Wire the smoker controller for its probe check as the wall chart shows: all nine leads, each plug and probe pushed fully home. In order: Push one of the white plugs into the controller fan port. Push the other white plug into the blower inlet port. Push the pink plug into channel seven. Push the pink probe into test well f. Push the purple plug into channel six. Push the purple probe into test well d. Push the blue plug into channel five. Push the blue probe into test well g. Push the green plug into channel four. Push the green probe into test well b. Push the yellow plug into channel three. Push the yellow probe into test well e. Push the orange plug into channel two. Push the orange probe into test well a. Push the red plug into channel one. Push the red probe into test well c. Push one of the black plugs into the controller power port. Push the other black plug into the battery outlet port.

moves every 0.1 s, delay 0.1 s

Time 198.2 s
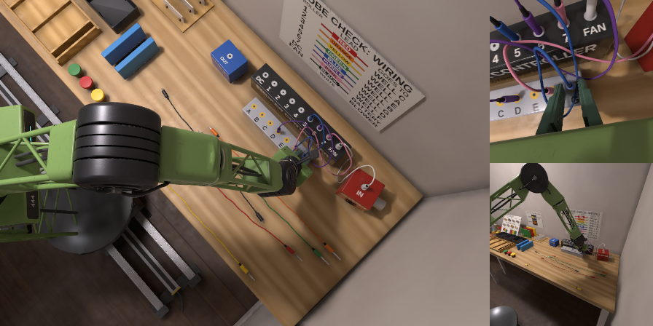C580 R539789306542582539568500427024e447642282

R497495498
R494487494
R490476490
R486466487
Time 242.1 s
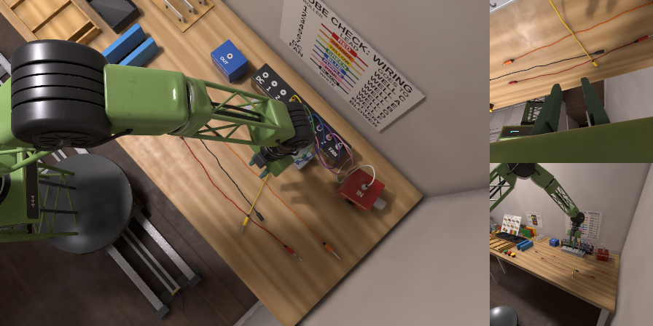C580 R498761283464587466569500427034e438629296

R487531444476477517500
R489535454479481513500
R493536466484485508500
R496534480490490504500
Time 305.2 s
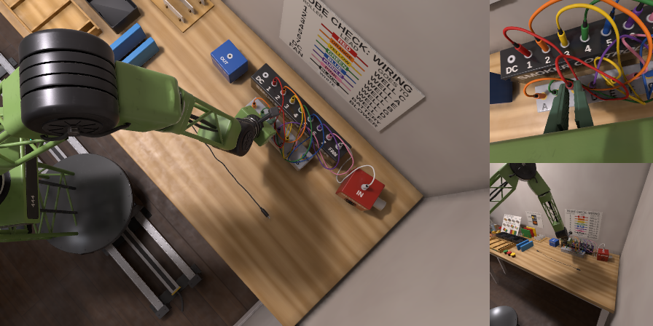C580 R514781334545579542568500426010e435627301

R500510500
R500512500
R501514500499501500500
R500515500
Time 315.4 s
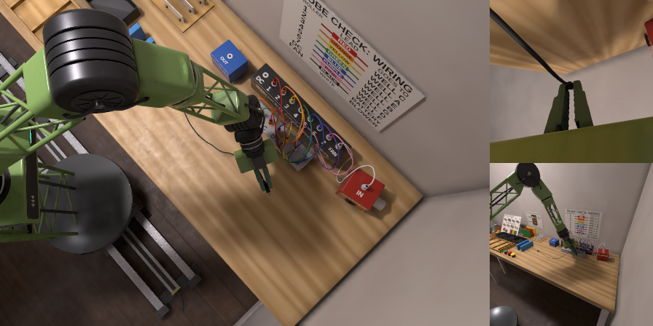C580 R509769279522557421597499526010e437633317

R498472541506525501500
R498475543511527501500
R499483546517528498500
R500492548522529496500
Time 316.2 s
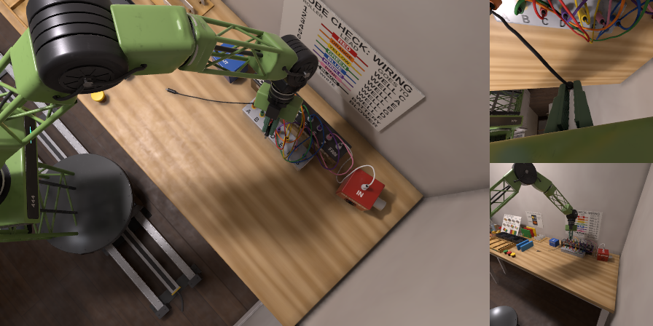C580 R508756320479591464584498446010e432627319

R502501552524532478500
R503501549520529477500
R502500544516527477500
R502500538513524478500
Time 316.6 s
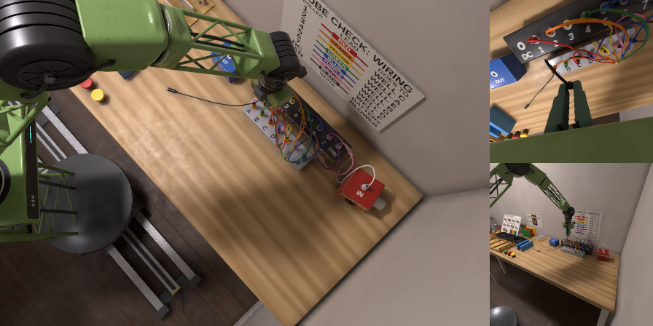C580 R509757343503600500551498414010e422617319

R501499532509520481500
R501500525506516484500
R501500520504513487500
R501500515503510490500
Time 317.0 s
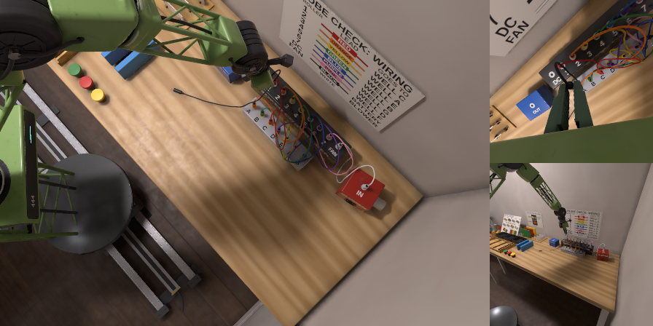C580 R510756356530595507525499403010e416612325

R501500513502508492500
R500501511501507493500
R500500510501506494500
R501500509501505494500
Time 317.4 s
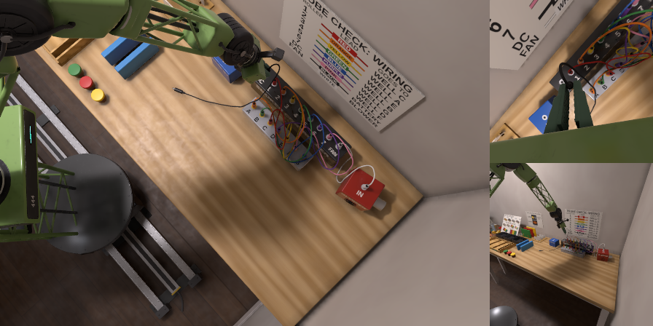C580 R510757361541591505513499401010e413612330

R501500508500505495500
R500501508500505495500
R500501508500505495500
R500502508500506495500
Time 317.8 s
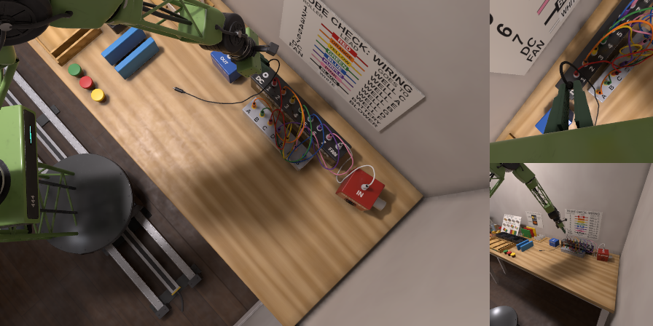C580 R510757365548587502506499400010e412613334

R501504509500506494500
R501507509500505494500
R501510507500504495500
R500517504501503497500
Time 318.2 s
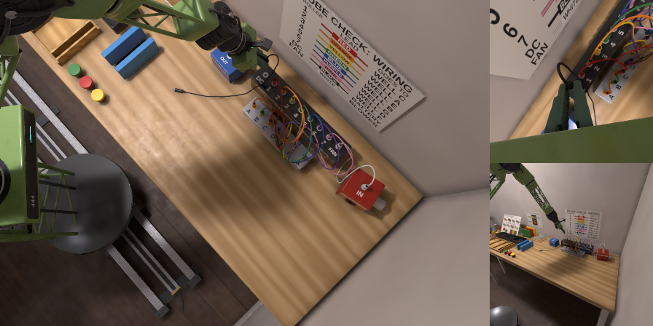C580 R510759368555583498498499400010e413615339

R500523503
R501528501
R500528500
R500524500
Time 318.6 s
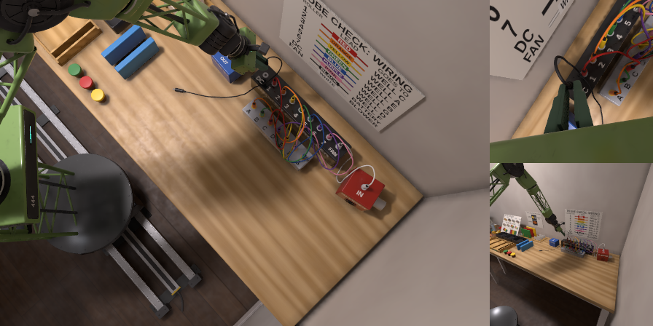C580 R511770369557582498496500400010e418622342

R500517500
R500510500
R500505500
R500502500
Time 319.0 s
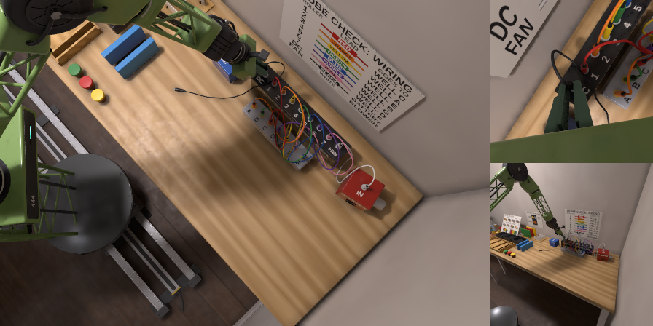C580 R511776369557582498496500400010e421626343

hold
hold
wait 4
R500500500500500499500
R500500500500500498500
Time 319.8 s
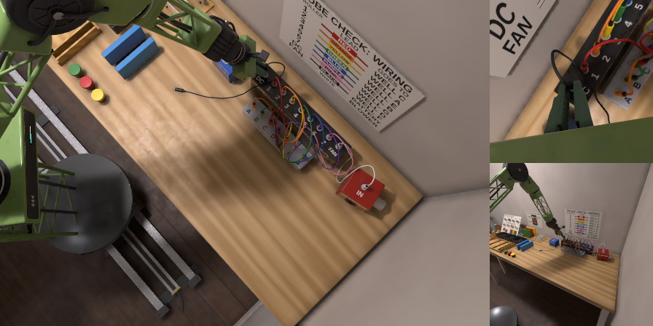C580 R511776369557582498496500400010e421626344

R500500500500500498500
R500500500500500498500
hold
R500501500
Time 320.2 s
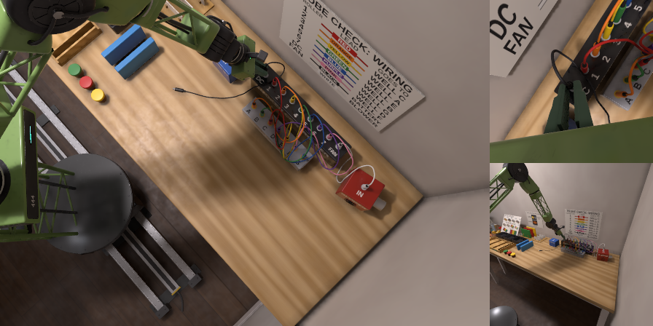C580 R511776369559581498496500400010e421626344

R500504500
R500507500
R500509500
R500511500
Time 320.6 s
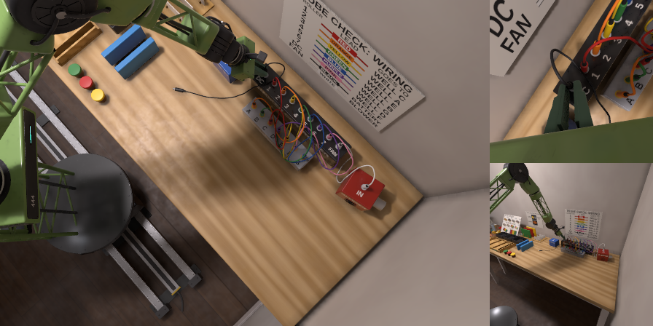C580 R511778369559580498496500400010e422627345

R500512500
R500512500
R500509500
hold
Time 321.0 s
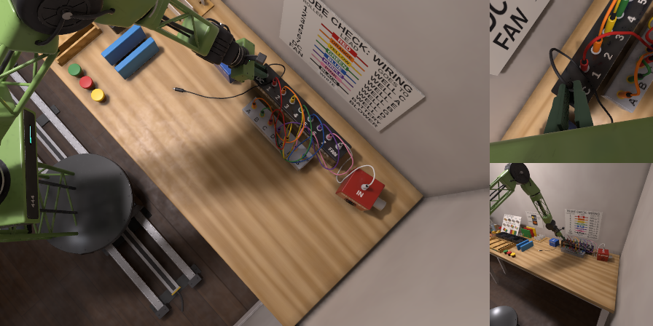C580 R511780369560580498496500400010e423629345

hold
hold
R500506500
R500503500
R500501500
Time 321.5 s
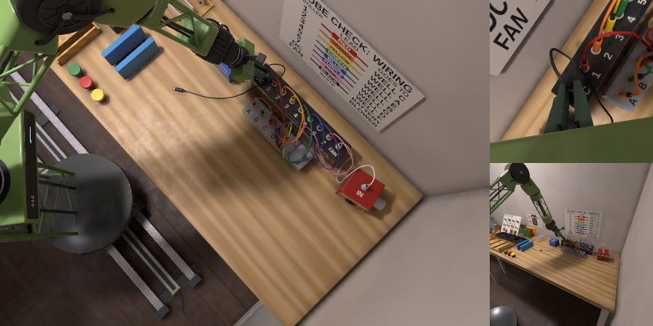C580 R511780369560580498496500400010e423629345

R500499500
hold
hold
R500499500500500500513
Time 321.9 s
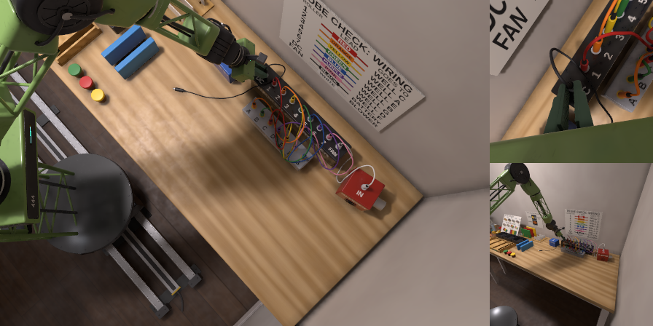C580 R511780369559581498496500400010e423628345

hold
hold
hold
R499499500
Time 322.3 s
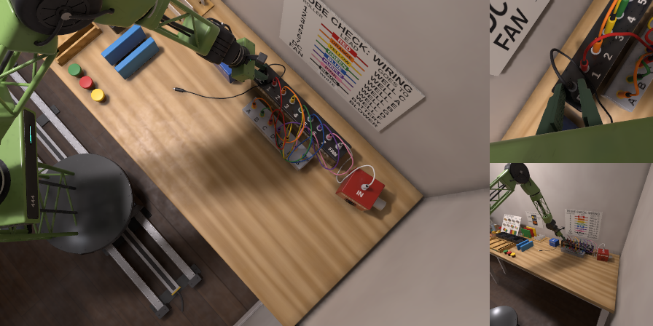C580 R511780369559581498496500400024e423628345

R498496499
R496492499
R491482497
R485471496
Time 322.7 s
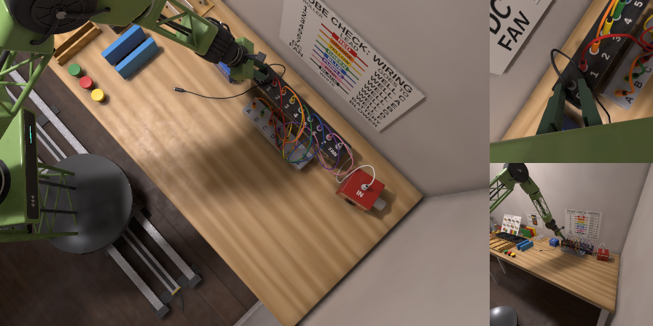C580 R509776369559581498496500400024e420625344

R482465495
R482467495
R484474495500501502500
R486482496500501504510
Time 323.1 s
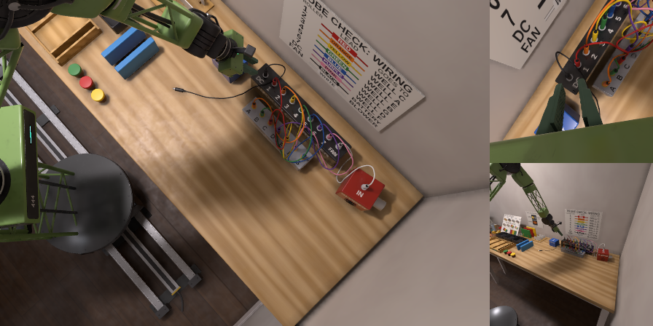C580 R501762367559581498496500400024e409613340

R487491498499501506500
R487496499500501508500
R488498500500501508500
R490499499500501508500
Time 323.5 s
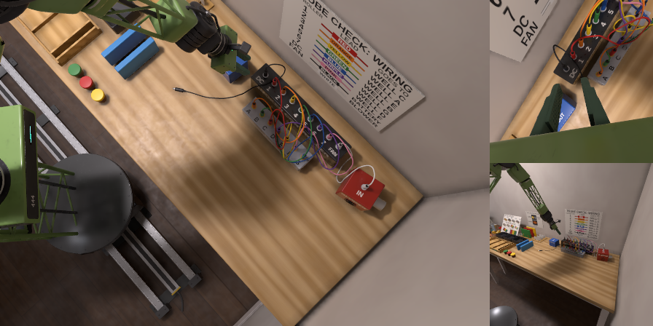C580 R495759366550586497494499400034e406609338

R491501500501501508500
R490501499501501508500
R489501499500501508500
R489501500500501508500
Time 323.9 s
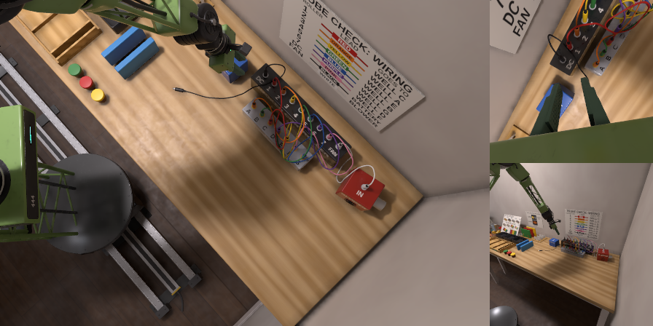C580 R491759366540592497493499400034e405608337

R488500500501501509500
R486500500501502510500
R484501500501502512500
R480501500501502515500
